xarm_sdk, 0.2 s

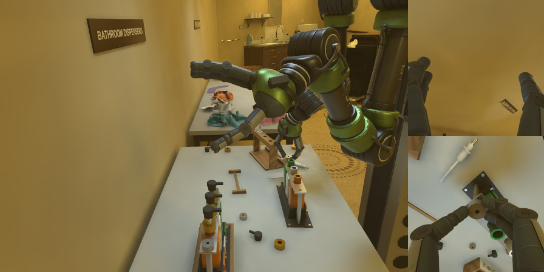R 264 -58 150, 0 1 -100, -82 58 1, 18, tips 0 -18 143, 12 16 145, -12 18 146. L 511 495 521, 96 28 -8, -25 64 -73, 126, tips 0 75 145, 12 -74 147, -12 -74 147. Base. Camera 467 962 653, 11 -92 -37, -99 -9 -7
right.set_servo_cartesian([264.1, -58.1, 150.3, 179.6, 0.2, -125.4])
right.set_gripper_position(121)
right.move_thumb(0.0, -18.4, 142.6)
right.move_index(11.5, 15.6, 145.3)
right.move_middle(-11.5, 17.7, 145.5)
left.set_servo_cartesian([511.4, 495.2, 521.2, -96.5, 43.1, -78.0])
left.set_gripper_position(850)
left.move_thumb(0.0, 75.2, 145.4)
left.move_index(11.5, -74.1, 146.5)
left.move_middle(-11.5, -74.1, 146.5)
base.move(0.0, 0.0, 0.0)

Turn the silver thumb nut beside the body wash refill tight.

right.set_servo_cartesian([265.4, -56.7, 150.7, 179.7, 0.3, -113.0])
right.set_gripper_position(134)
right.move_thumb(0.0, -19.2, 142.4)
right.move_index(11.5, 16.0, 145.0)
right.move_middle(-11.5, 18.2, 145.3)
left.set_servo_cartesian([511.6, 495.5, 521.1, -96.6, 43.2, -78.1])
base.move(0.1, 0.2, 0.0)
